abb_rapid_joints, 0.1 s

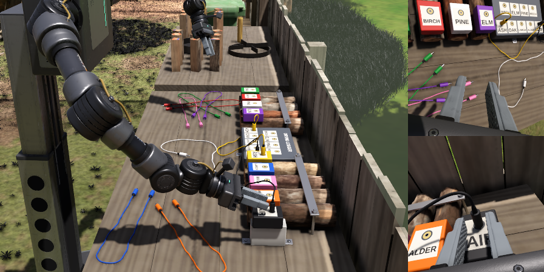R joints 54 55 -105 75 30 -19 -93, 667 -472 979, 93 3 -36, 4 -100 0, 27. L joints 82 79 -84 116 -58 6 -68, 476 403 1146, 34 -41 -85, -32 -90 31, 27. Torso joints 920. Base. Camera 590 -1634 1701, -6 91 -42, 100 7 0
T_ROB_R: MoveAbsJ [53.7,55.2,-105.1,75.5,29.7,-19.1,-92.6], vmax, fine, tool0;
T_ROB_R: g_MoveTo 26.5;
T_ROB_L: MoveAbsJ [82.3,79.4,-84.2,115.8,-57.9,5.7,-68.0], vmax, fine, tool0;
T_ROB_L: g_MoveTo 27.3;
Set_torso [919.8];
Set_base [0.0,0.0,0.0];

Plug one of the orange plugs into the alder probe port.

T_ROB_R: MoveAbsJ [54.5,61.0,-105.2,85.3,29.5,-21.8,-94.6], vmax, fine, tool0;
T_ROB_L: MoveAbsJ [82.3,79.4,-84.2,115.9,-57.9,5.7,-68.0], vmax, fine, tool0;
Set_base [0.1,0.0,0.0];
